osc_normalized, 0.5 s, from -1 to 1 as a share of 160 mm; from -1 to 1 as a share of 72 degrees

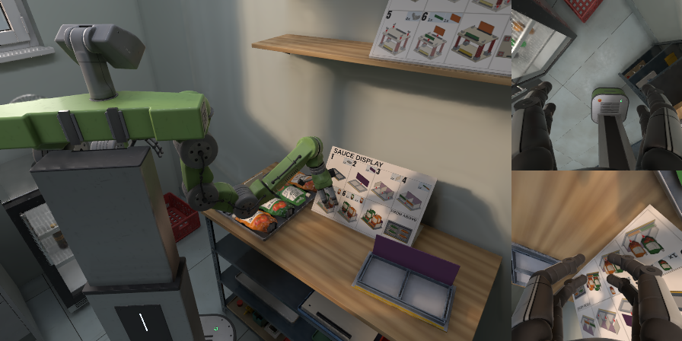R 223 -658 148, -6 -35 -93, 100 -5 -5, 32, tips 18 -24 146, 18 24 146, -18 23 146, -18 -23 146. L 612 172 186, 0 0 -100, 0 -100 0, 126, tips 18 74 147, 18 -74 147, -18 -74 147, -18 74 147. Base. Camera -743 -384 931, 84 1 -54, -2 -100 -5

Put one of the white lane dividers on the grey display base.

[0.781, 0.411, -0.013, 0.044, 0.000, 0.269, 0.50, 0.000, 0.000, 0.000, 0.000, 0.000, 0.000, 0.000, 0.000, 0.000, 0.000, 0.000, 0.000, 0.000, 0.000, 0.000, 0.000, 0.000, 0.000, -1.00, 0.000, 0.000, 0.000, 0.000, 0.000, 0.000, 0.000, 0.000, 0.000, 0.000, 0.000, 0.000, 0.000, 0.000, 0.000]
